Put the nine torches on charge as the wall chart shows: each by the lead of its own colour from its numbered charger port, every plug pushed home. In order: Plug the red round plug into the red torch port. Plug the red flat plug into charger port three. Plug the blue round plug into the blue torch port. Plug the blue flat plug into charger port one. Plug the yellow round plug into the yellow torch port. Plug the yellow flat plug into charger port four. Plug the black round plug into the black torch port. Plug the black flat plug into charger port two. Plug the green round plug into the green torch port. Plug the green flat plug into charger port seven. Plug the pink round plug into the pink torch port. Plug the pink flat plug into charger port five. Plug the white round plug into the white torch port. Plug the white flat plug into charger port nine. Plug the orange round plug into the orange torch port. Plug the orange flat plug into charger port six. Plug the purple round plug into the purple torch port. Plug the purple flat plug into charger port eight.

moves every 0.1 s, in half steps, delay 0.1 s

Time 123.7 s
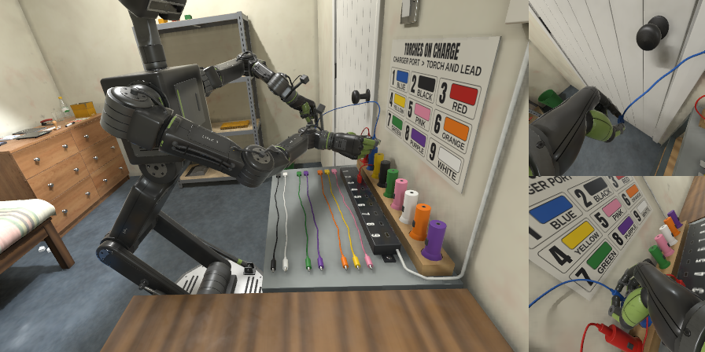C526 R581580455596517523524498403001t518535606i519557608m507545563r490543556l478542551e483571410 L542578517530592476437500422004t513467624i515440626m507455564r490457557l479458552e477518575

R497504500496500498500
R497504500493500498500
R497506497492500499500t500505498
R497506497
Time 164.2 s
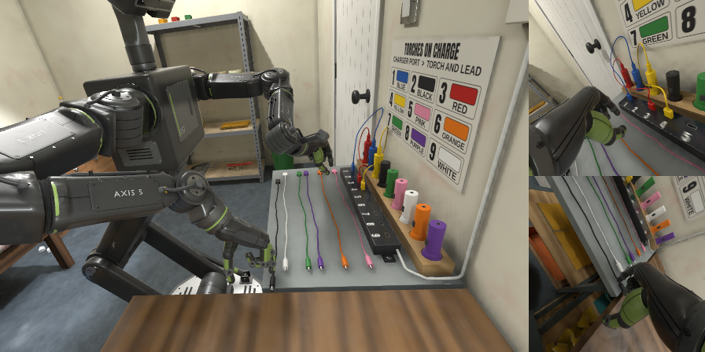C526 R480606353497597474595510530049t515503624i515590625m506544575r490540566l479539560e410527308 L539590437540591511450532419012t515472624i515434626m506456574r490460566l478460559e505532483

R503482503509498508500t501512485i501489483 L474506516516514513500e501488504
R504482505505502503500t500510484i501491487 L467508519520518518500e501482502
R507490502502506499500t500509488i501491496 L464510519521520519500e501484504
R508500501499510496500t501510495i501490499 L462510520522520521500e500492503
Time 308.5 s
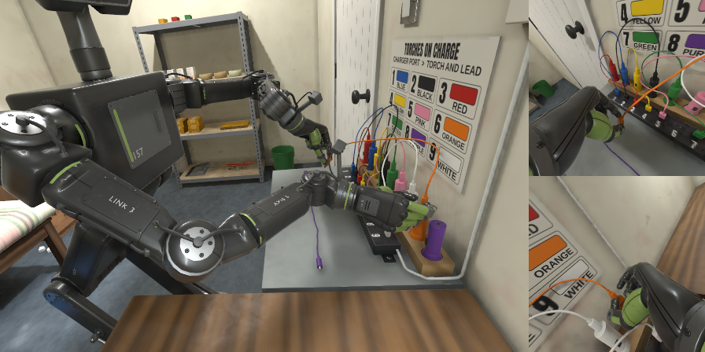C526 R571582367594527521524492403010t518529606i518565608m507544574r490540564l479539559e461574336 L537579429532592475440499420004t512467625i515440626m507456564r490458557l478459551e492533496

R451484465490486513500e475500425 L512508467492482491500
R447488458483480511500e463498411 L512508467492482491500
R445490452481474508500e458490405 L510508466492482491500
R446490454479472507500e454482406 L510508468494482489500
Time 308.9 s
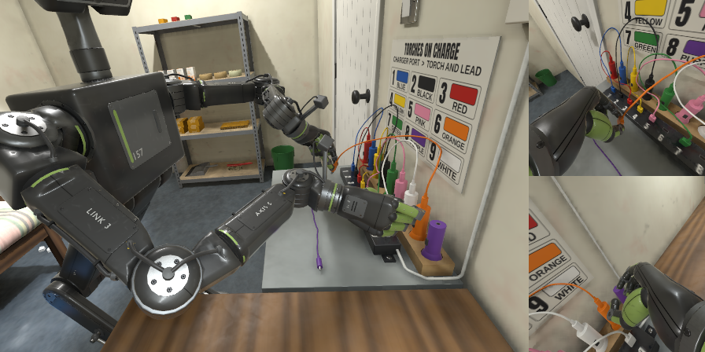C526 R560580360588537529536487407010t518529606i518565608m507544574r490540566l479539559e455574320 L540581423540588475450498413004t512467625i515440626m507456564r490458557l478459551e496536488

R449494457478474508500e456474415 L510508468492482491500
R454500463476476509500 L510510468492482491500
R462504472476476512500 L512508467492482491500
R467510478476478515500 L511510470492482491500
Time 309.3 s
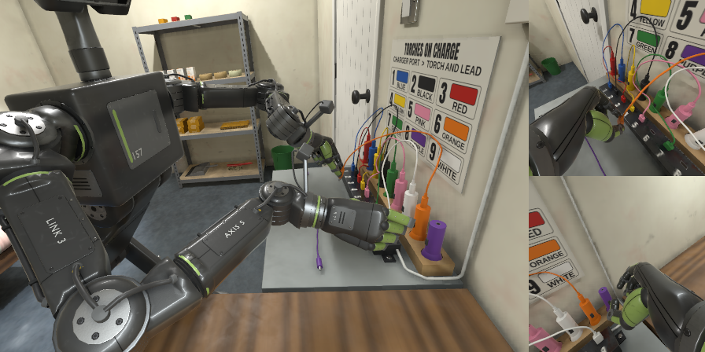C526 R550580352579549537553476419010t518529606i518565608m507544574r490540566l479539559e446569302 L543583416549584476462496408004t512467625i515440626m507456564r490458557l478459551e498539479

R469512481476480515500 L511510470492482491500
R468512483476480515500 L513508469492484491500
R468512483476478515500 L513508469492484491500
R470510483476478515500 L514510470492482491500
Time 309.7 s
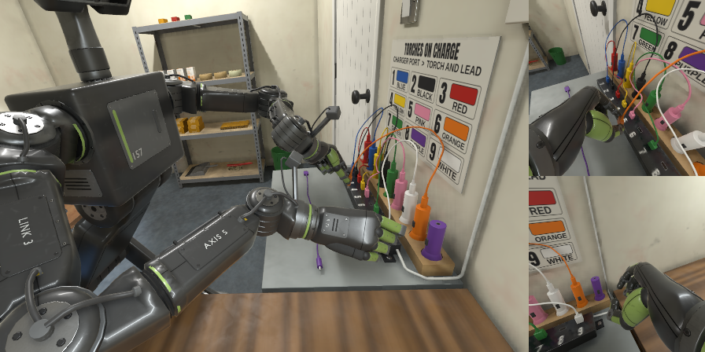C526 R542584348567564539568469433010t518529606i518565608m507544574r490540566l479539559e440562293 L546585409557579478474492404004t512467625i515440626m507456564r490458557l478459551e500543469

R470512483474480516500 L528514474490478488500e495540453
R470512483474480516500 L542520479488476489500e488556450
R469512484476480515500 L543526486488478489500t503489497i502510497m500499499e483558451
R470512486479480515500 L536528491491482489500t503487496i502512496r500499499l500499500e483548457
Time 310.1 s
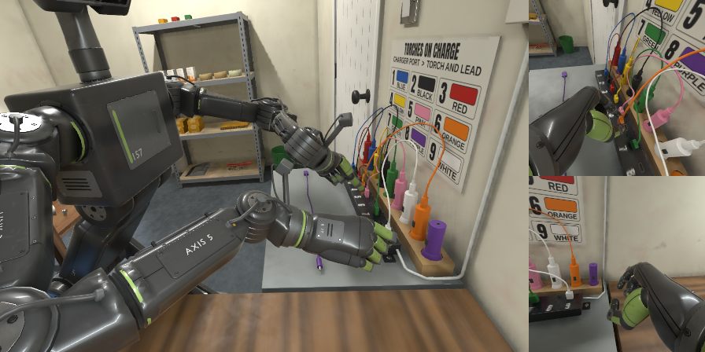C526 R536587344553577535581467451010t518529606i518565608m507544574r490540566l479539559e436555286 L554589403566573483490486401004t512467625i515440626m507456564r490458557l478459551e499551459

R475510489482484512500 L520524496495488491500t503485495i502513495e487534469
R482506494486488509500 L507516499497494497500t503484495i502515495m500500499e490522485
R490502498491494505500 L500508503499498498500t503486496i502513496
Lt503490497i502509497
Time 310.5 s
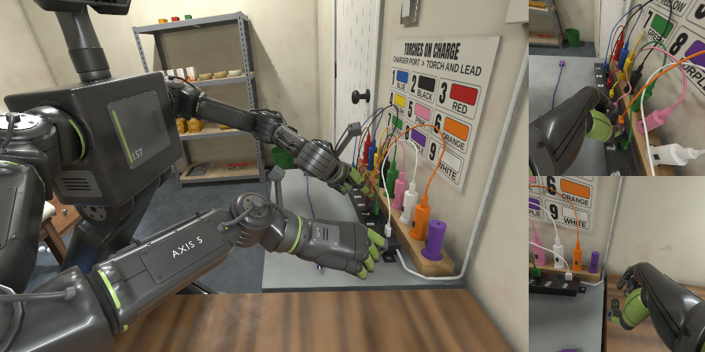C526 R531590342543585530588469464010t518529606i518565608m507544574r490540566l479539559e433549283 L558594402570570486497483401004t512467624i515440626m507455563r490457556l478458551e496559453

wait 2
Lm500500501
hold
R498496504 L500496503
R499496506 L501496504
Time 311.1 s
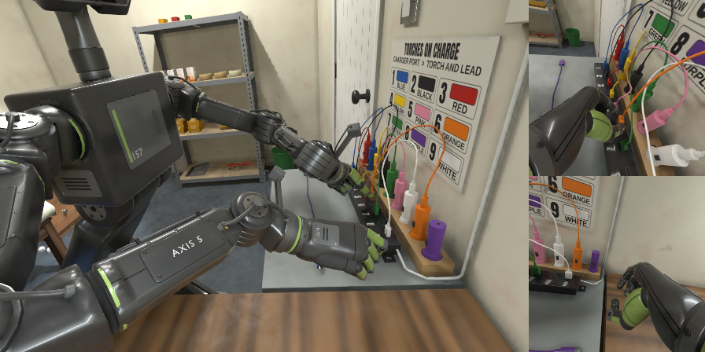C526 R531590341542586530588469464010t518529606i518565608m507544574r490540566l479539559e433549283 L558594402571569486497484401004t513467624i516440626m507455563r490457556l478458551e495559453

R499496506
hold
hold
L496504501500494497500e494514484
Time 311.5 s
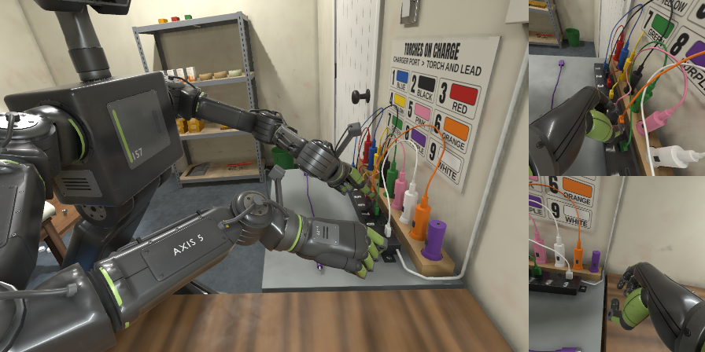C526 R531590342542586530588469464010t518529606i518565608m507544574r490540566l479539559e434549283 L558594402571569486497484401004t513467624i516440626m507455564r490457556l478458551e495559453

L493512501502488496500e487526475
L493514501i501511497e488524482
L495508504i501510497
L498502507
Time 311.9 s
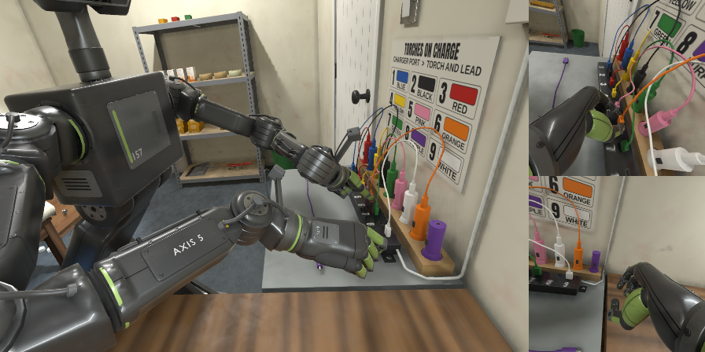C526 R531590342542586530588469464010t518529606i518565608m507544574r490540566l479539559e434549283 L557596402572568491502484401004t513467624i516440626m507455564r490457556l478458551e493563450

L499502508500498500500
L500502503508498501500
L500502497518500500500t500491497
L499502493523500502500t499489497i501512497
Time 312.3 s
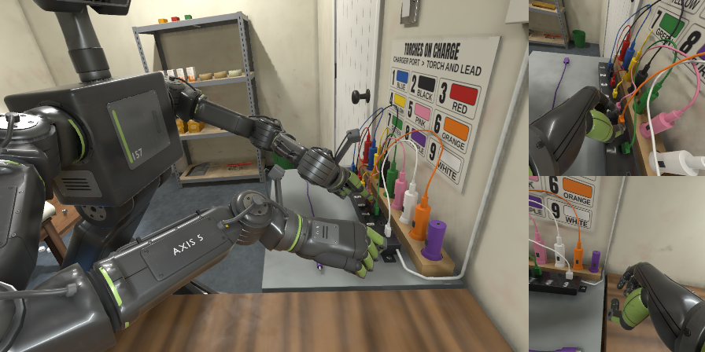C526 R531590342542586530588469464010t518529606i518565608m507544574r490540566l479539559e434549283 L557597403572569493503487401005t514467624i516440626m507455564r490457556l478458551e493563449

L499504493520500502500t500487496i502514496m500500499
L499504496511500501500t500486496i502516495
Lt500484495i502517494
Lt501482494i503519493
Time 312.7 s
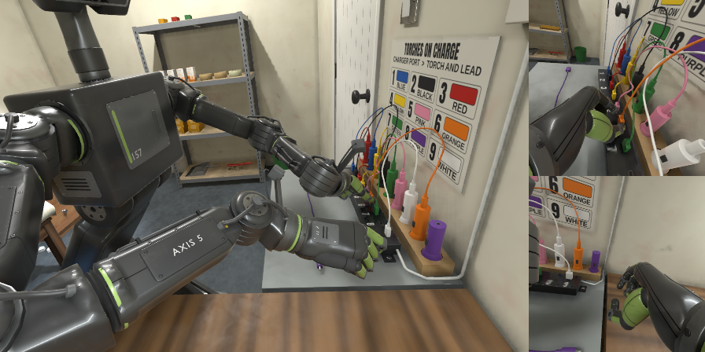C526 R531590342542586530588469464010t518529606i518565608m507544574r490540566l479539559e434549283 L557597402572569502503500400004t514466624i516440626m507455563r490457556l478458551e493562444

Lt501482494
hold
L501502502499500506500
L503504500500500510500
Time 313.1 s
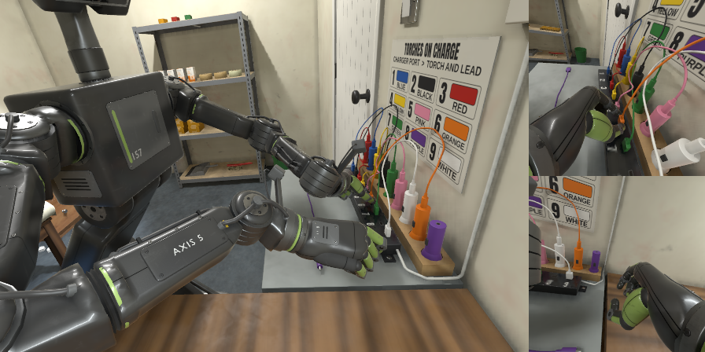C526 R531590342542586530588469464010t518529606i518565608m507544574r490540566l479539559e434549283 L557597402572569502503500400004t513466624i517440626m507455563r490457556l478458551e493562443

L503508500499500508500
L502510499
L500512500
L500510503
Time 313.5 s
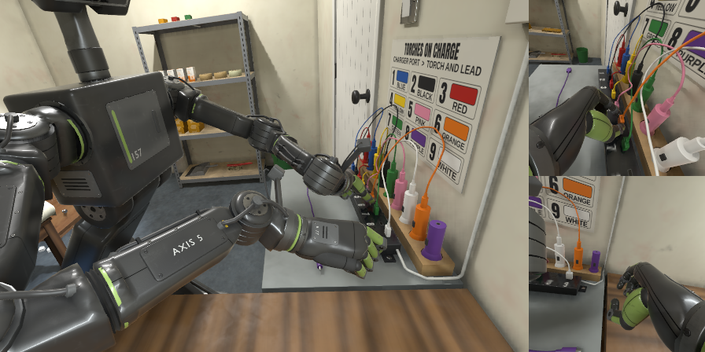C526 R531590342543586530588469464010t518529606i518565608m507544574r490540566l479539559e434549283 L558597401569572502503500400004t513466624i517441626m507455563r490457556l478458551e493561442

hold
hold
L500512503t503472489i503528487m500500501
L498514501t505461480i506539477
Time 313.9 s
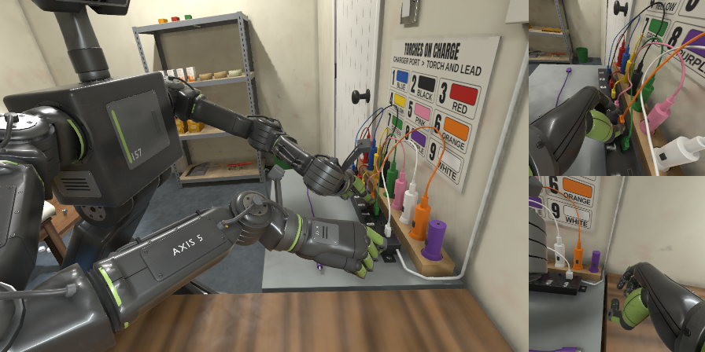C526 R531590342542586530588469464010t518529606i518565608m507544574r490540566l479539559e434549283 L558597401569572502503500400004t513466624i517441626m507455563r490457556l478458551e493562442

L498516501t506460479i507539476
L500520500m500500499
L500524500
L498526501
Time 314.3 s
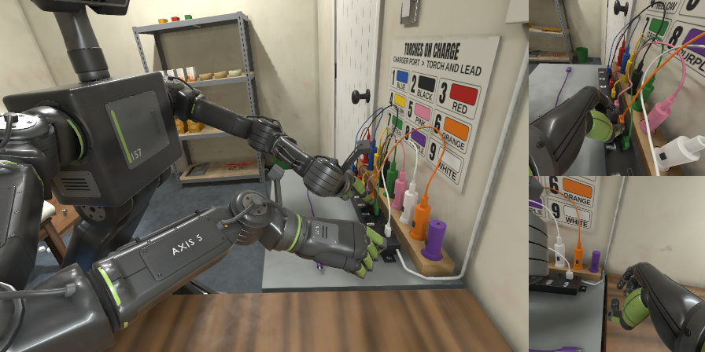C526 R531590342543586530588469464010t518529606i518565608m507544574r490540566l479539559e434549283 L558598401570572502503500400003t512466624i517441626m507455563r490457556l478458551e493562442

L500522500
L501524502
hold
hold
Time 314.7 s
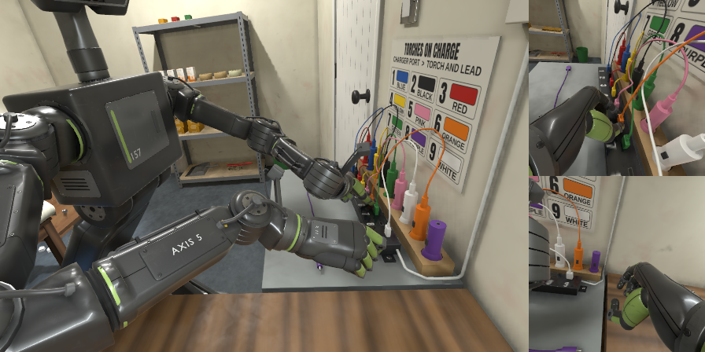C526 R530590342543585530588469464010t518529606i518565608m507544574r490540566l479539559e434549283 L558599401570572502503500400002t513464623i516440626m507455563r490457556l478458551e492562441

Lt507463480i508542475
hold
Lt505471487i506533484
L501514502t501490497i501512496
L501508502t499501500i499499500
L501504502t499503500i500497500
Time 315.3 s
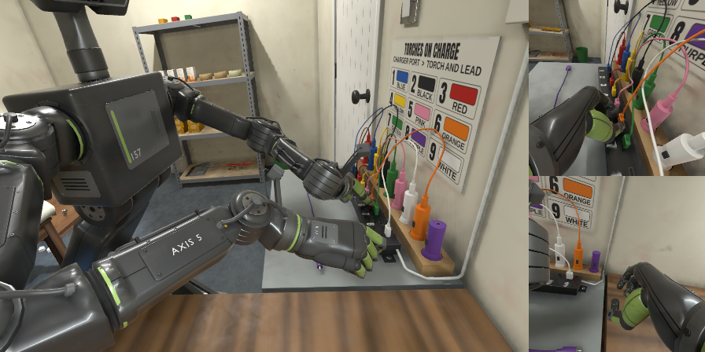C526 R531590342543586530588469464010t518529606i518565608m507544574r490540566l479539559e434549283 L558600401569572502503500400003t514464623i516438626m507455563r490457556l478458551e492563441

L497500503500502503500t499505500i500496500
L484488503501502504500t500506500i500496499m500501505r500502503l501502502
L473480502500504510500t500507501i499498499m500501504r500501503l500501503e510484512
R495498504498500501500 L467474507503512516500t501503501m500500506r500502507l501502505e528448531
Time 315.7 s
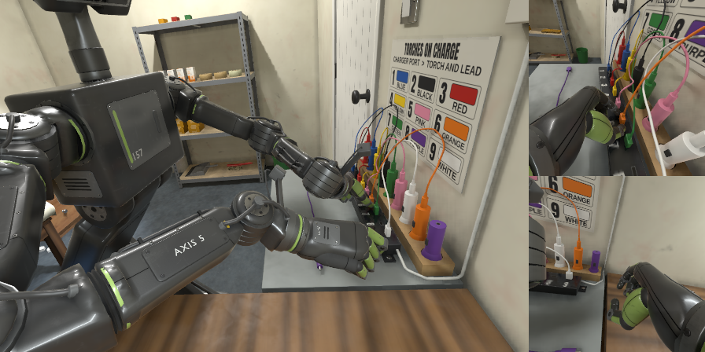C526 R531590342542586530588469464010t518529606i518565608m507544574r490540566l479539559e434549283 L556599401567574501502500400010t514470624i516434626m507456565r490458558l478459552e492563442

R495502507497498503500 L467476522507518521500i499501500m500499504l500501503e537428545
R495504512494498505500 L471482540514518520500m499500504r500500504l500500502e529432548
R493506514489498506500 L475486552520516515500r500500502l500500502e519444549
R491508515488496507500 L479486559521518513500i500501500m500500502r500500502e515448550
